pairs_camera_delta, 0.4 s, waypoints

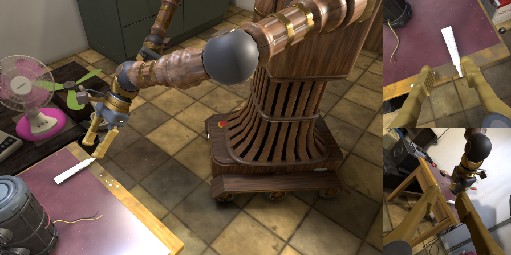R -138 -166 886, 2 67 -74, -82 -41 -39, 28. L -253 49 727, -51 84 20, -64 -53 57, 43. Camera 1054, 0 -73 -69

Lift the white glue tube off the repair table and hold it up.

R: position x=-8 y=+4 z=-10 rotation rx=-2.1 ry=-2.3 rz=+1.4 | L: position x=-22 y=-2 z=+6 rotation rx=-1.1 ry=-4.6 rz=-1.6
